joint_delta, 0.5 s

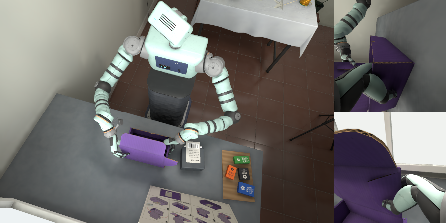R joints 62 36 -20 89 80 -71 74, 661 -74 943, 1 76 -65, 100 0 0, 4, tips 12 28 103, 19 44 104, 4 45 104. L joints 51 48 -36 110 72 -64 -21, 575 109 826, 57 4 -82, -11 99 -4, 4, tips 7 -27 103, 17 -43 103, 4 -45 105. Torso joints 159. Base. Camera 836 124 1863, -44 -7 -90, -27 96 6

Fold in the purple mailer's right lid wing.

R467556537507571494448517t500489500i499515500m500513500 L511515503524514479526516t502509500i501486501m500486499 B500500500
